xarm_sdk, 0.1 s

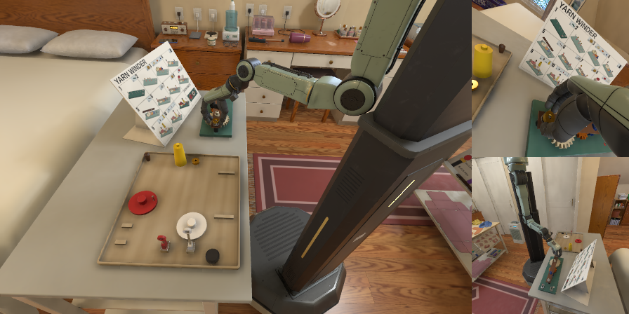R 434 233 80, 0 0 -100, 77 64 0, 33, tips 19 30 148, 31 82 150, 9 82 149, -13 48 80. Base. Camera -282 526 630, 62 -35 -70, -45 -89 5
arm.set_servo_cartesian([433.8, 233.2, 80.1, -179.8, 0.1, 129.9])
arm.set_gripper_position(243)
arm.move_thumb(19.3, 30.1, 148.5)
arm.move_index(30.8, 82.1, 150.0)
arm.move_middle(8.6, 82.0, 149.3)
arm.move_ring(-13.5, 48.2, 79.7)
base.move(0.0, 0.0, 0.0)

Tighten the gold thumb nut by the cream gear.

arm.set_servo_cartesian([433.8, 233.4, 80.0, -179.9, -0.1, 141.5])
arm.set_gripper_position(242)
arm.move_thumb(19.0, 29.4, 148.4)
arm.move_index(30.8, 82.2, 150.0)
arm.move_ring(-13.5, 48.4, 79.3)
